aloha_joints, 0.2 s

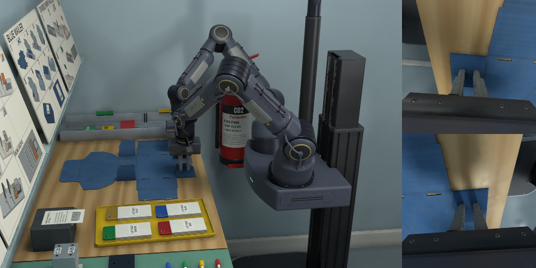R joints 36 36 43 114 -42 47 -56, 414 -172 812, 0 26 -97, -100 1 0, 16. L joints -9 44 21 106 -32 38 -40, 416 -14 812, -1 -26 -97, 100 -2 0, 16. Torso joints 436. Base. Camera 586 1734 1641, -12 -92 -37, -99 13 0
[-0.148, 0.772, 0.369, 1.854, -0.554, 0.670, -0.703, 0.15, 0.623, 0.633, 0.758, 1.988, -0.736, 0.814, -0.978, 0.14, 0.436, 0.000, 0.000, 0.000]

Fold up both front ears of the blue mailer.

[-0.164, 0.807, 0.347, 1.852, -0.574, 0.631, -0.685, 0.15, 0.610, 0.670, 0.742, 1.995, -0.784, 0.785, -0.937, 0.14, 0.436, 0.000, 0.000, 0.000]
